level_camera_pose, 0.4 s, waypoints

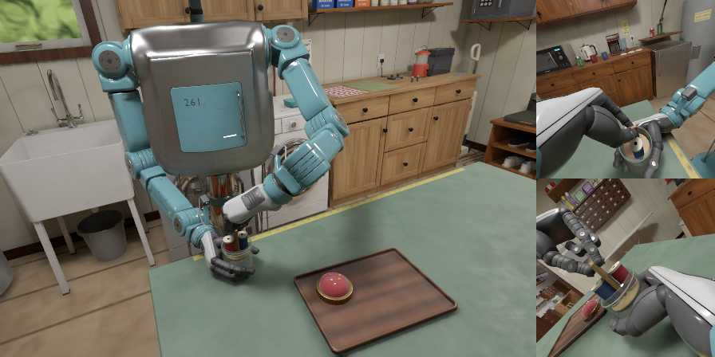R -70 480 550, 98 12 -18, -19 12 -97, 42, tips 15 19 123, 22 83 127, 5 67 125. L -97 390 550, -30 87 38, 85 6 53, 0, tips 16 -37 124, 16 -53 126, 6 -44 66. Camera 511, -3 44 90, 100 6 0
R483620387598512482481512403042t500500500i500500500m500500500 L476598387470587538585506553000t500500500i500500500m500500500

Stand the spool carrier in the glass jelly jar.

R483620387598512482481512403026t501524495i500494500m500481492 L476608388470587538584506553000t501494498i501506498
